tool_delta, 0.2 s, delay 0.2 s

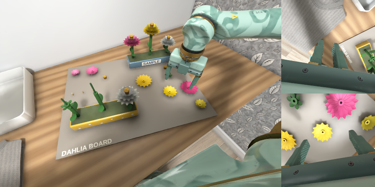R 156 352 319, -1 100 0, 86 0 -50, 92. L -415 196 18, 0 100 0, 48 0 88, 21. Base. Head -24 54. Camera 1227, 0 81 59, 100 0 0

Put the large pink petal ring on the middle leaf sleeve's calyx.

R556544542499501488500 L500500500500500500500 B500500500 E501500
